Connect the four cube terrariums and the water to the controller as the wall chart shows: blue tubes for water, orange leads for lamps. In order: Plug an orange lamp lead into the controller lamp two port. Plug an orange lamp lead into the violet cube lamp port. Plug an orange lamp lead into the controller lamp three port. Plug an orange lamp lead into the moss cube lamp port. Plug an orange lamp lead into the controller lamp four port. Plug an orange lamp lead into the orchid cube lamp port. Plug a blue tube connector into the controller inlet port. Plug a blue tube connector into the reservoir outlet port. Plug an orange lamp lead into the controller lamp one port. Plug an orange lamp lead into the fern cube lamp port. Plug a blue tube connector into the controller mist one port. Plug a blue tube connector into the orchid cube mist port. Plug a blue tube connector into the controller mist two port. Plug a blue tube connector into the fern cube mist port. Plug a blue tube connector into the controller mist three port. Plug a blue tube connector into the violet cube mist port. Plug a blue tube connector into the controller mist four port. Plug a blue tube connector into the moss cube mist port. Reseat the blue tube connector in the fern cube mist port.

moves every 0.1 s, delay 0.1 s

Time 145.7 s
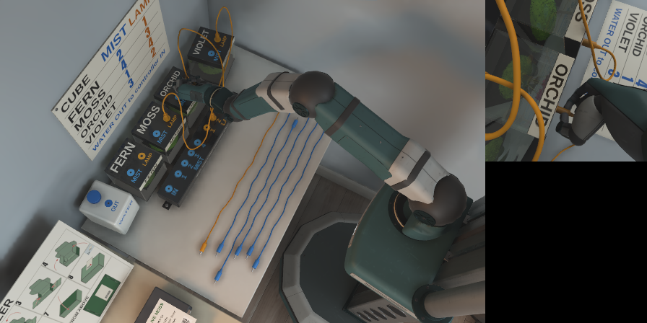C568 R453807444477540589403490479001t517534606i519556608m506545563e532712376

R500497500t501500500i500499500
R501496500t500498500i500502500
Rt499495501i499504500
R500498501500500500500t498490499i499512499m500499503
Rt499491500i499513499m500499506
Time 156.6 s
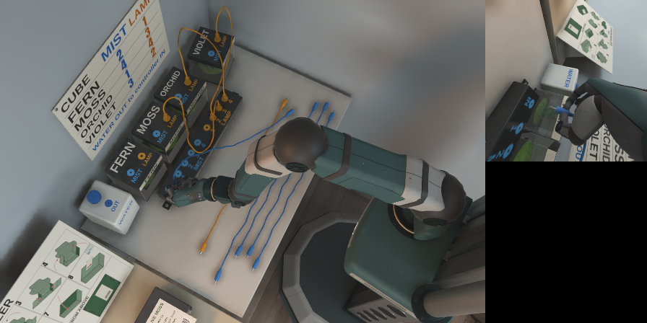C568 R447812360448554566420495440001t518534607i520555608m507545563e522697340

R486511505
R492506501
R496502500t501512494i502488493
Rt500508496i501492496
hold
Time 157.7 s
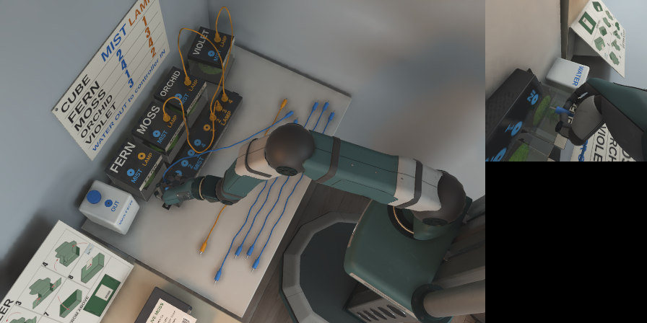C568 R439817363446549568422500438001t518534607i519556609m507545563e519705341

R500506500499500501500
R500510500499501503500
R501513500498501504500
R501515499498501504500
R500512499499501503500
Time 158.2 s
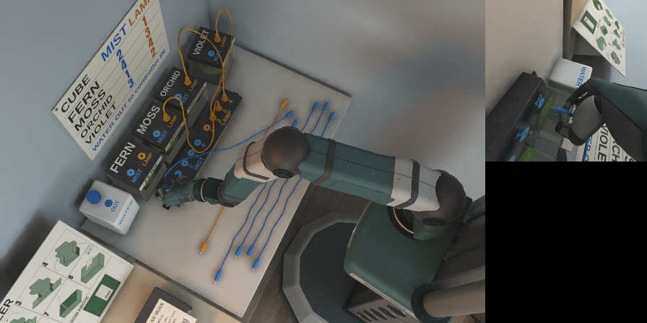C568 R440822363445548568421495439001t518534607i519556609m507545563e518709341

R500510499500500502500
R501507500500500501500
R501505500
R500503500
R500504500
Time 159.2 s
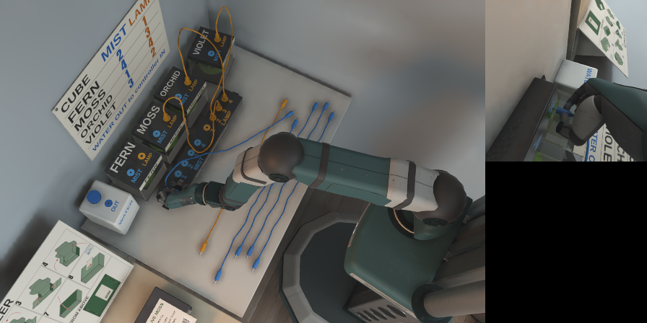C568 R439827363444547568421493439001t517534607i518556609m507545563e516716342

Rt502515492i503486491
Rt503516491i504484490
Ri504484489
Rt503518489i504483488
R500505500t503519488i504482487
R500507501
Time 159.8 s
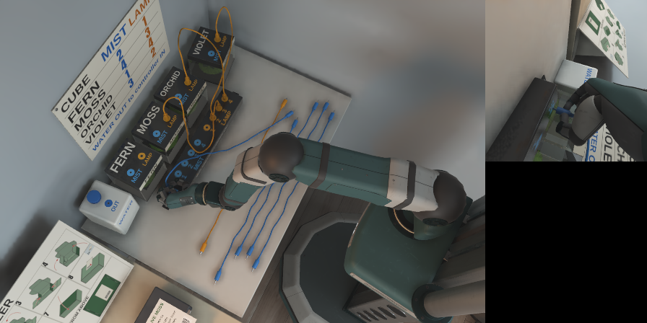C568 R439827363444547568421493439001t517534607i519555609m507545562e516716342

R500507501t503519489
R501508501
R501509500
R501510500
R501510501
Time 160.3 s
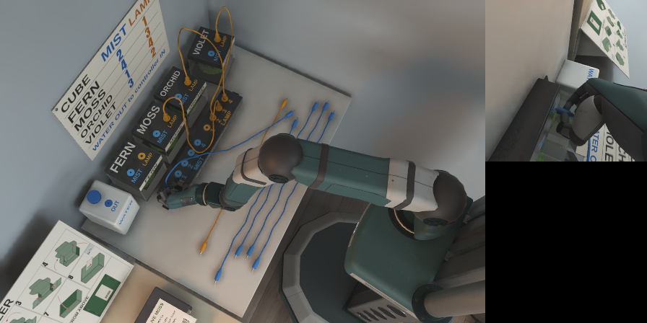C568 R439829363444547568421492439001t516534606i519556609m507545563e516718342

R500510501
R501508501
R501509501
hold
hold
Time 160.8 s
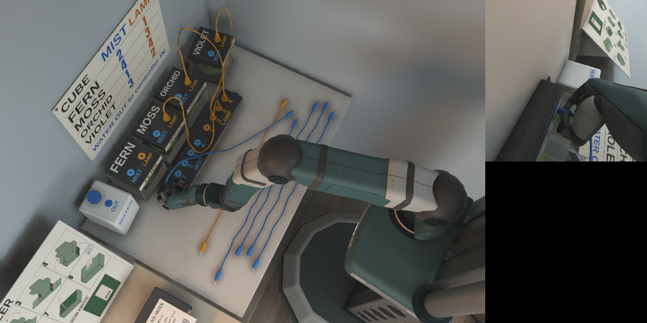C568 R439830363444547568421492440001t515535606i519556608m507545563e515720342

hold
R501501501t503512494i502487493
R501496501t501503499i501497499
R501495501500500500500t499498500i499501500
Rt499496500i498503499
Rt498494500i498508499m500500501
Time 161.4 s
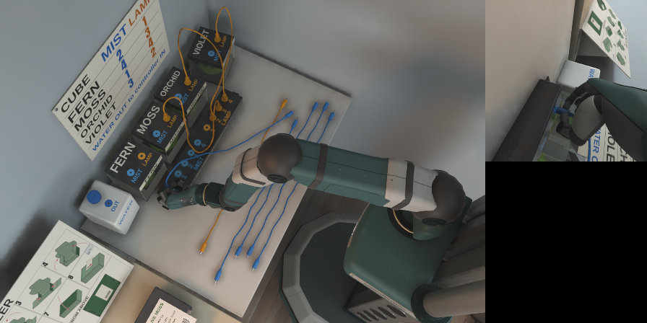C568 R440829363444548568421493440002t516534607i519557609m507545563e516718342

Rt500489501i498513498m500499505
Rt501495501m500499506
Rt502498500i499505500m500500506
Ri500499500m500500506
Ri500498500m500500505
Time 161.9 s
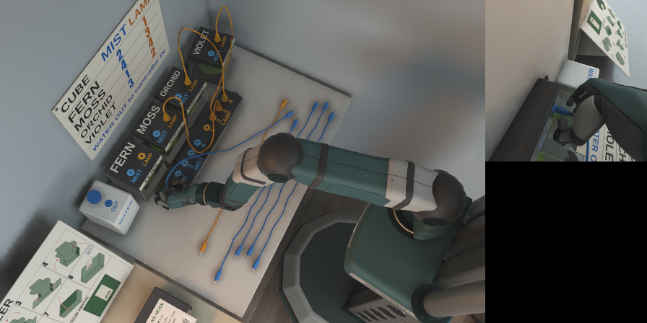C568 R440829363444547568421492440017t516525607i517570607m507544568e516718342

Rm500500504
hold
hold
R507494491500499500500
R516487480500497500500t500502499i500497499
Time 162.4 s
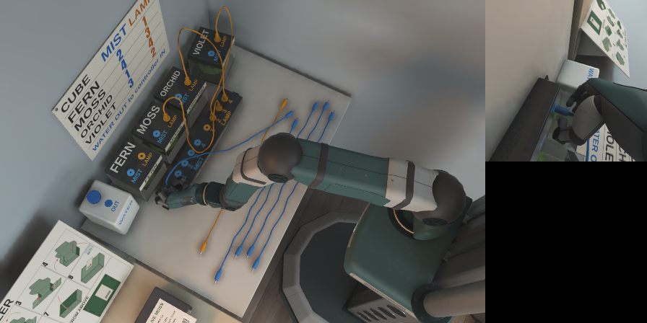C568 R440828363444547568421492440015t517525607i517568608m507544574e516718342

R524479471500496500500t500501500i500499500
R529476468500495500500t501503499i501497499m500500499
R533473470500495500500t501500500i500500501m500500501
R537472477t500502499i500497499m500499500
R539475497499501499500t500500501i500501501m500500501
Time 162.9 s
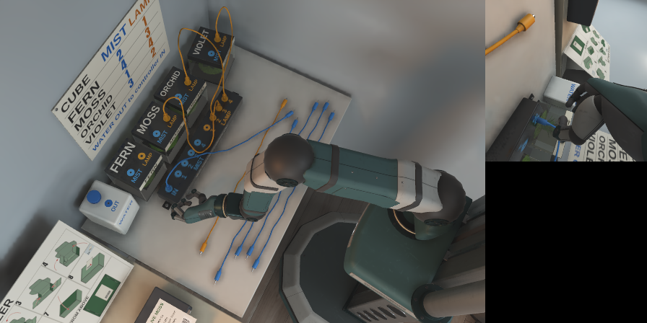C568 R455816348439547563426492433012t518527606i518566607m507544574e518704335

R540480518498506498500i500501500
R538485532497509497500
R536488539497511496500t500499500
R535489542496512496500
R535490543496513497500
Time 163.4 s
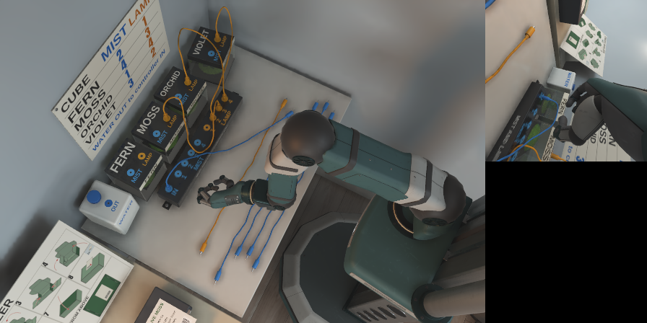C568 R475808360449553568418494444013t517528607i518567607m507544574e525691341

R535490543496513497500
R535491543496514497500
R535492544496514497500
R535495544496515497500
R535500543495515497500
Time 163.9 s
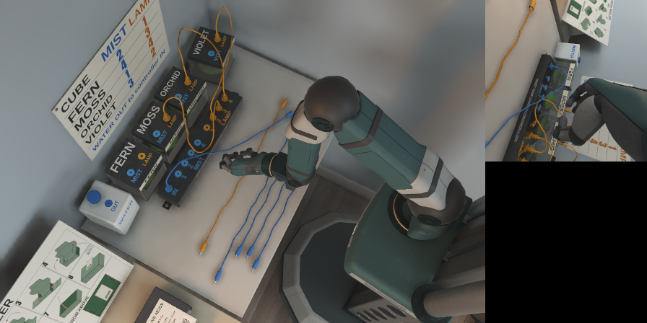C568 R493803382470561573406495466013t517527607i518567607m507544574e535682354

R536506543495515497500
R535510543496515498500
R534514542496515498500
R534516542495515498500
R534517541495515498500
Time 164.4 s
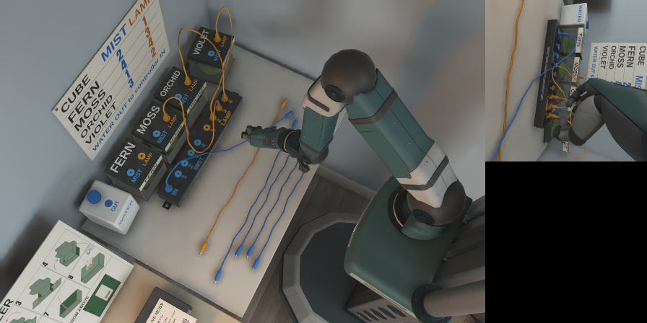C568 R511808403492568573400497492013t517527607i518567607m507544574e544681368

R534516541495515499500
R535517541495515499500
R534519540495514499500
R532523538496513499500
R525528530497510499500
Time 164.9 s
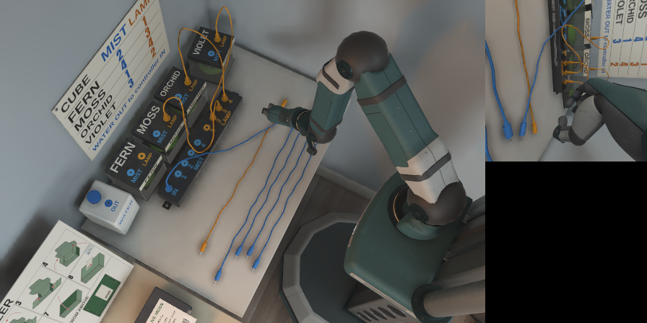C568 R528818424512575565402500519013t517527607i518567607m507544574e552687382

R518532520497507499500
R509528510
R503521504500501500500
R501513501
R501506500
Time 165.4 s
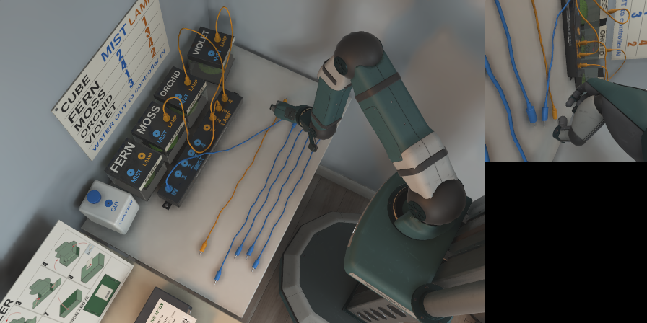C568 R534832431518577562404501527013t517527607i518567607m507544574e555700392

hold
hold
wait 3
R501505502500501501500
R503510503500502501500
R504514503500502501500
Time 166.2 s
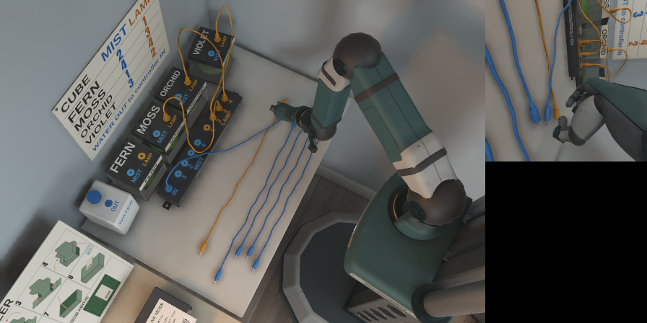C568 R535833432518577562404501528013t517527607i518567607m507544574e555702393

R503516503500502501500
R502517502
R501515501
R501511500
R500507500
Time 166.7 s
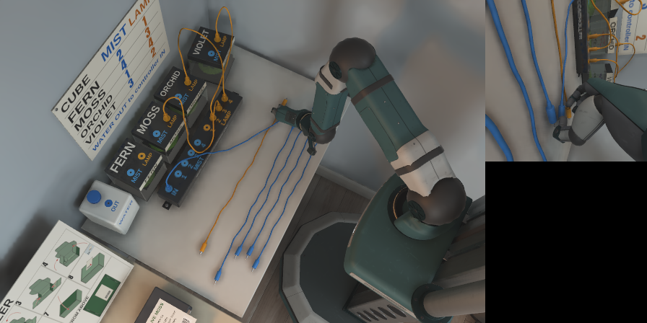C568 R536842433519577561405500530013t517527607i518567607m507544574e554710396

hold
R500502500t501500500
hold
hold
hold
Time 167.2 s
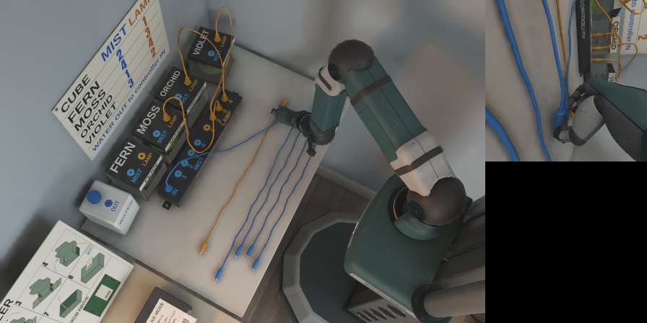C568 R536843433519577561405499530013t516527606i518566607m507544574e554712396

Ri500500501
hold
Rt501505500i500496501
hold
R501502500500500500500i501495500
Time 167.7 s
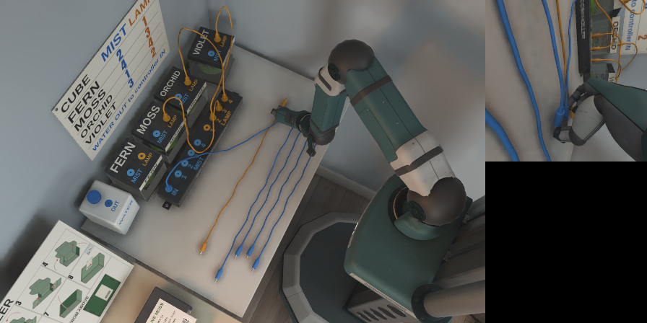C568 R536843433519577561405499530012t517528606i517566607m507544574e554712396

Ri501495500
R501502499500500500500i501495500
Rt500498500i500495500
Rt500496500i500495500
Ri500495500
